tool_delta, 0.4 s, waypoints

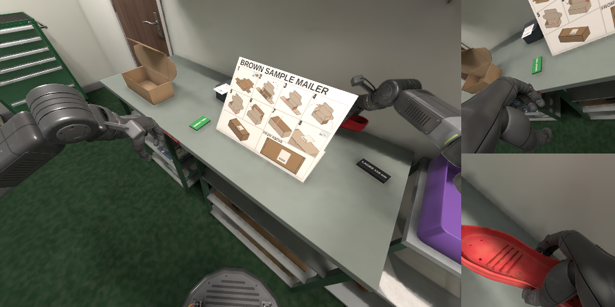R 433 434 574, -29 95 11, 36 0 93, 56, tips 15 12 125, 23 84 126, 6 81 125, -10 43 56, -22 41 51. L -218 357 330, 1 100 3, -26 3 -96, 35, tips 15 -22 125, 24 -72 126, 7 -72 125, -10 -40 66, -21 -39 60. Base. Head 3 45. Camera 1357, 0 75 66, 100 0 0

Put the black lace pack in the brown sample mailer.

R503490400500500500485t501524496i500493500m500483496r500500500l500500500 L500500500500500500499t500499499i500500500m500500500r500500500l500500500 B500500500
